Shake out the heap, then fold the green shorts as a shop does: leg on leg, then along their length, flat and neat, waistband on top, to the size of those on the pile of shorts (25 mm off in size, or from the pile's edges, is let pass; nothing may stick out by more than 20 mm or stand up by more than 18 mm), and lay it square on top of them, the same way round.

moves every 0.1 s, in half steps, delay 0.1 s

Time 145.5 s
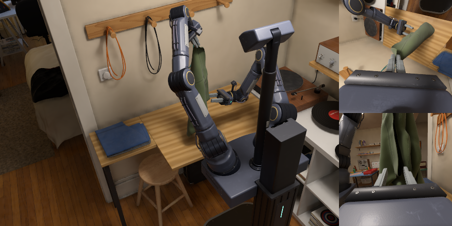C539 R537776624413471459457501590044e615720634 L522689618534587537426549454003e501685533

R524516510
R514518506
R504522502
R492522496
R482518490
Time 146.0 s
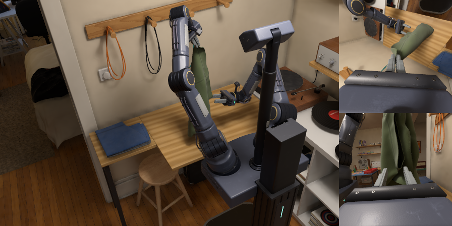C539 R541781626413471459457501590044e616725637 L522689618534587537426549454003e501685533

R474508486
R468500484
R470490484
R476484486
R486478490
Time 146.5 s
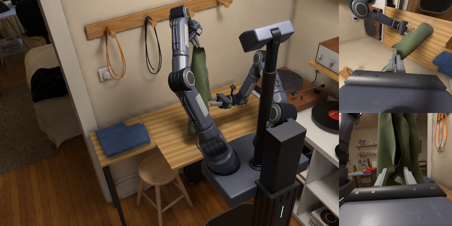C539 R534782623413471459457501590044e612725636 L522689618534587537426549454003e501685533

R494474494
R498474496
R500476498
R500482498
hold
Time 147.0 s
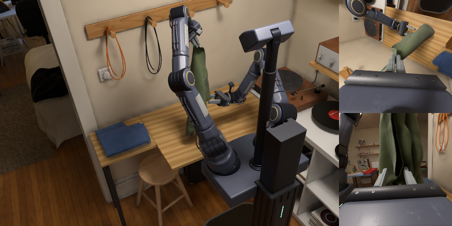C539 R532776622413471459457501590044e613721634 L522689618534587537426549454003e501685533

hold
hold
hold
hold
hold
